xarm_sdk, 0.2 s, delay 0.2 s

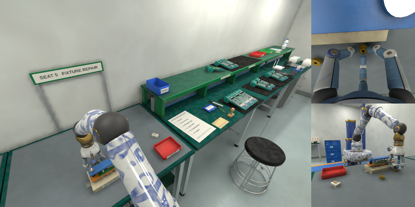R 596 90 28, 1 0 -100, 54 84 1, 24, tips 0 -21 146, 16 10 146, -17 10 145. Base. Camera 13 99 723, 68 -49 -54, -58 -81 0
arm.set_servo_cartesian([595.9, 89.7, 28.2, 179.6, 0.4, 147.1])
arm.set_gripper_position(141)
arm.move_thumb(0.0, -21.0, 145.6)
arm.move_index(16.5, 9.5, 145.6)
arm.move_middle(-16.7, 9.7, 145.5)
base.move(0.0, 0.0, 0.0)

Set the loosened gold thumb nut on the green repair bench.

arm.set_servo_cartesian([596.0, 89.8, 25.0, 179.6, 0.4, 147.1])
arm.set_gripper_position(166)
arm.move_thumb(0.0, -21.5, 146.0)
arm.move_index(19.5, 10.5, 146.6)
arm.move_middle(-18.7, 10.7, 146.5)
base.move(-0.1, 0.0, 0.0)
